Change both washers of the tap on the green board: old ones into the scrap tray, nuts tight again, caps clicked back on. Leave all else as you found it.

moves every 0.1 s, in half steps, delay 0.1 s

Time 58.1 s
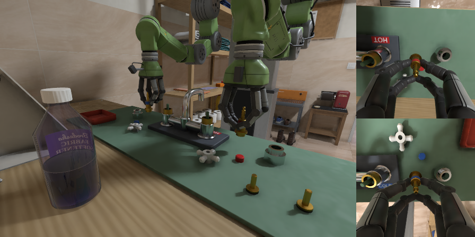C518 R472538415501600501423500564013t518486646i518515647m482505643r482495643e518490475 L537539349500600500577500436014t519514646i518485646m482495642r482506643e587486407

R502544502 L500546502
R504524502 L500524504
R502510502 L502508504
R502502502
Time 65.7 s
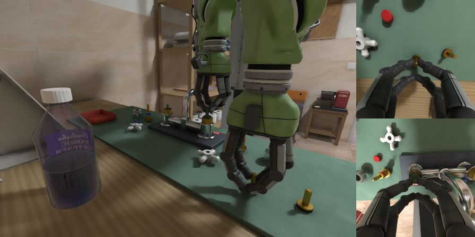C518 R522526372500600500426500567003t518490646i518509646m482504646r482494646e528482447 L529545311500600500576500435004t519510646i518491647m482494646r482505646e571473375

R467464476500506500500 L499458508
R442486457500506500500 L497452512
R424498453500506500500 L496452517t500488495i500518492m500514493r500485493
R411500464498506500500 L495454525t500486493i500520490m500517491r500483491
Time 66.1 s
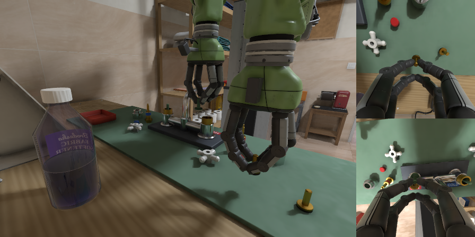C518 R511522364500600501429499570003t518490646i518509646m482504646r482494646e523476438 L529535312499600500576500435004t519510646i518491647m482494646r482505646e572471377

R406498503498506500500 L492458535t500485493i500522489m500519490r500481490
R406498542498506500500 L489464546t500484492i500523488m500520489r500480489
R407498562498506500500 L490472554
R409498567498506500500 L491480558
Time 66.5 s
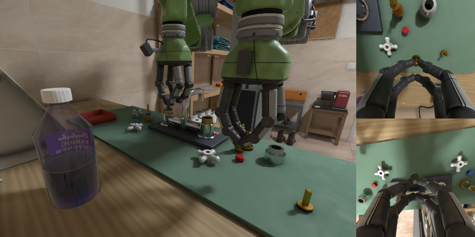C518 R490522368501600500432500573003t518490646i518509646m482504646r482494646e514476441 L527528321500600500576500435003t519510646i518491647m482494645r482505646e573472384

R409500565500506502500 L489490556
R409500561500506502500 L488498554
R409500559500506500500 L488500552
R411500561502506500500 L488500554
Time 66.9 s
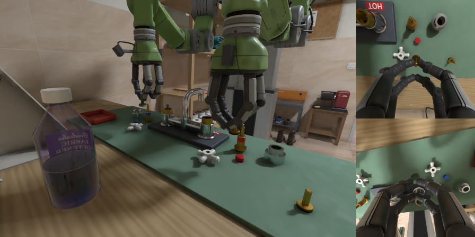C518 R470522382501600499436501576003t518490646i518509646m482504646r482494646e506477449 L524527332500600500576500435003t519510646i518491647m482494645r482505646e574474391

R411498563502506502500 L489498556
R411498565500506502500 L489498556
R411498565500506502500 L491498556
R411498565500506502500 L491500556
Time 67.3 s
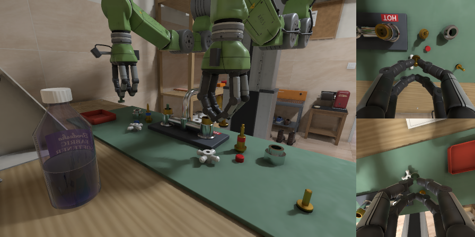C518 R450522395500600500439501579003t518490646i518509646m482504646r482494646e498476454 L521526344500600500576500435003t519510646i518491647m482494645r482505646e576477398

R411498563500506502500 L488500554e503500526
R411498561500506500500 L488498554
R411498561500506500500 L490500554
R413500563500506502500 L490500552
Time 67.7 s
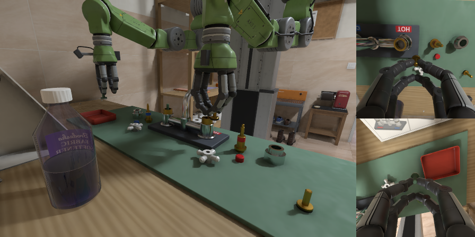C518 R430522409501600500443501582003t518490646i518509646m482504646r482494646e488473458 L519527356500600500576500435003t519510646i518491647m482494645r482505646e577478405

R413506563500506502500 L492498547
R418520558500506502500 L495500539
R435546546500506502500 L495500529
R456568534500506502500 L498500520
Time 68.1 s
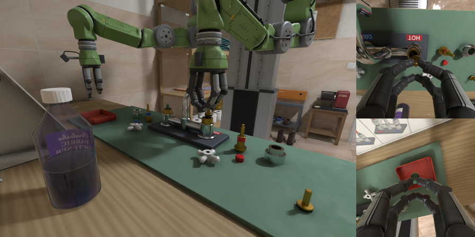C518 R411528421501600500447501585003t518490646i518509646m482504646r482494646e477471461 L516526364500600500576500435003t519510646i518491647m482494645r482505646e578479409

R478564517500506504500 L501504510
R495546505498506504500 L502506502
R504522500
hold
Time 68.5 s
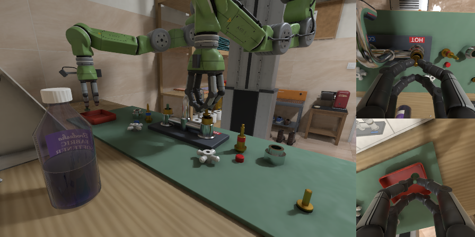C518 R408539424500600500450500587003t518490646i518509646m482504646r482494646e475475462 L516528366500600500576500435003t519510646i518491647m482494645r482505646e578480410

hold
hold
hold
hold
R504498498 L504500500
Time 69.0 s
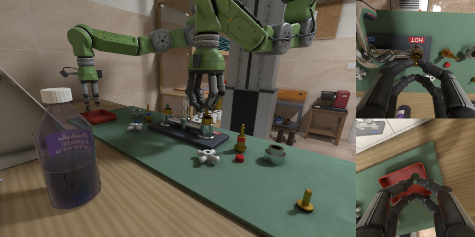C518 R408539423500600499450500587003t518490646i518509646m482504646r482494646e476475462 L516528366500600500576500435003t519510646i518491647m482494645r482505646e578480409

R506498497 L506500497
Li501524488
hold
hold
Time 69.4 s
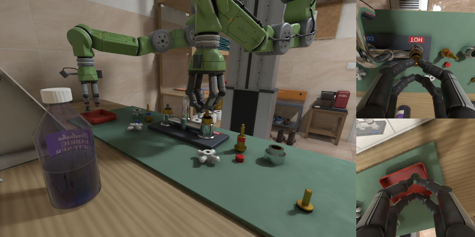C518 R408539423500600500450500587003t518490646i518509646m482504646r482494646e476475462 L516528365500600500576500435003t519510646i518491647m482494645r482505646e578480409

R504498502
R506502501 L504500503
R508504501
R508506503 L504502503
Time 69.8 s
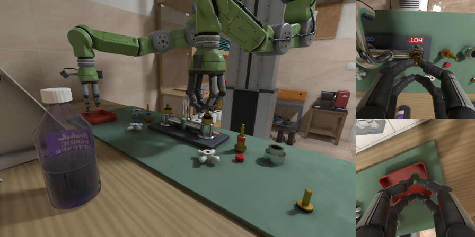C518 R409540423500600500450500587003t518490646i518509646m482504646r482494646e476476462 L517528366500600500576500435003t519510646i518491647m482494645r482505646e579480410

R508506503 L504504502
R508508503 L502504502
R508508501 L502504500i501523488
R506508501 L502506500i501523488
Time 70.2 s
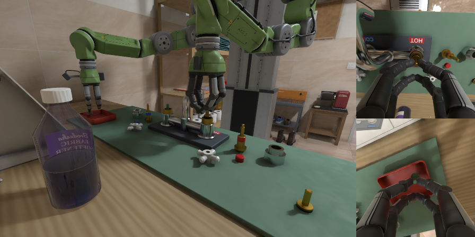C518 R410542423500600499450500587003t518490646i518509646m482504646r482494646e477477462 L516529366500600500576500435003t519510646i518491647m482494645r482505646e579481410

R504508502 L504508502i501523488
R502508502 L504510502i501523488
R502506502 L504510502i501523488
R504506502 L502510500i501523488
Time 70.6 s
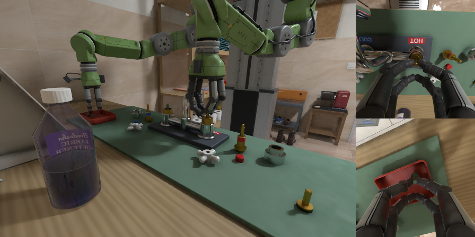C518 R410544424500600500450500587003t518490646i518509646m482504646r482494646e478478462 L517531366500600500576500435003t519510646i518491647m482494645r482505646e579482410

R504508502 L502510500i501524488
R504506500 L502506500i501524488
Li501523488
L504500502i501523488
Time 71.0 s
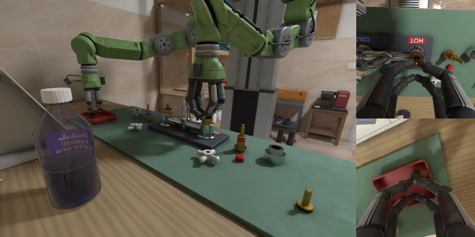C518 R410546424500600500450500587003t518490646i518509646m482504646r482494646e478479462 L516533366500600500576500435003t519510646i518491647m482494645r482505646e579483410

R502498502 Li501523488
Ri500479490m500480489r500520490 Lt499485493i501522488r500481489
Rt500507497i500490496m500490496r500510496 Lt500493497i501511495m500510496r500490496
R504498500500502500500t500499500i500499500m500500501r500501500 Lt501500500i500500501m500500501r500500501
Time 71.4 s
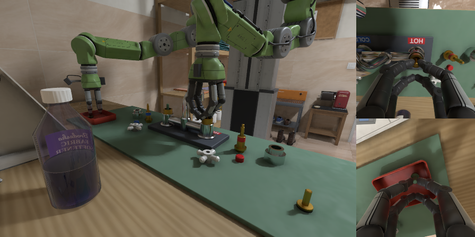C518 R410546424500600500450500587003t518490646i518509646m482505646r482494646e477479462 L517533366500600500576500435003t518510646i518491647m482494646r482505646e579483410

Ri500501500m500501500r500499500 L502500500500502500500t500501500i500499500m500499500r500501500
Rt500499499i500501499m500501499r500498499 Lt500501500i500498500m500499500r500501500
R502498502t500499499i500502499m500502498r500498499 Lt500502499i500498499m500498499r500502499
Rt500497500i500503500m500503500r500497500 Lt500503499i500497499m500497499r500503499
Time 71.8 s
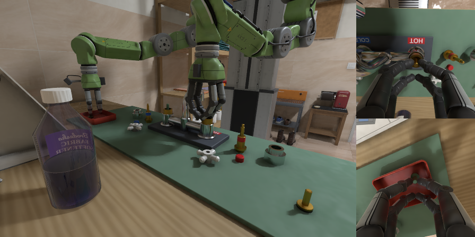C518 R410546424500600500451500587008t518487646i518511646m482507646r482491646e477479462 L517533366500600500576500435008t519512647i518489647m482492646r482507646e579483410

Rt500496500i500504500m500503500r500497500 Lt500505500i500495500m500494500r500507500
Rt500497500i500503500 Lt500503500i500496500r500507500
R504486502t500499500m500506500r500496500 L504488502t500501500i500498500m500495501r500506501
R504470502i500501500r500496500 L504476502i500499500
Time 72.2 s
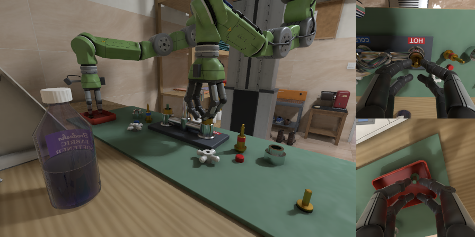C518 R410545424500600500451500587015t518484646i518515646m482510646r482488646e478478463 L517532366500600500576500435016t519516646i518484647m482486646r482514646e579482410

R510446499502498500500t500499501i500502501m500506501r500495501 L505466495t500501500i500499500m500497500r500503500
R518422496502494500500m500504501 L509462489r500502500
R541422487500492500500i500502500 L518470468i500499500
R568440478500490500500 L531488442
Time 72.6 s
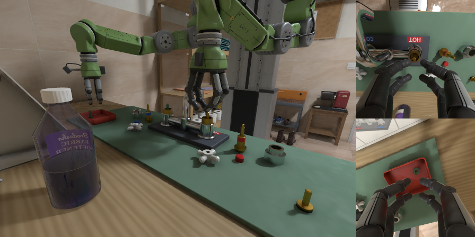C518 R414531422499600499447500585017t518483647i518516647m482516646r482484647e481475463 L518525362500600500576500435018t519517646i518484647m482484646r482516646e579479408

R589464473502490500500m500501500 L539500425
R601484468502490498500 L542502416
R605498467502488498500 L544500412
R603500469502488498500 L544502412498498500500
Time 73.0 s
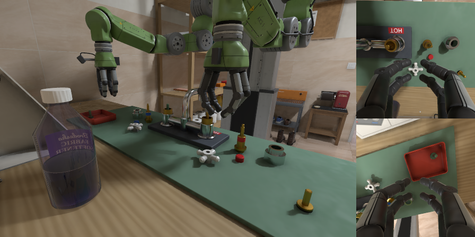C518 R432526417499600500442500581018t518483647i518517646m482517647r482484647e491478463 L526526347500600501576501435018t519517646i518483647m482483646r482516646e579477402

R603500469500490498500 L544502414
R603500469500490498500 L544500414
R605500469502490498500 L542500412
R603500469502490498500 L542500414
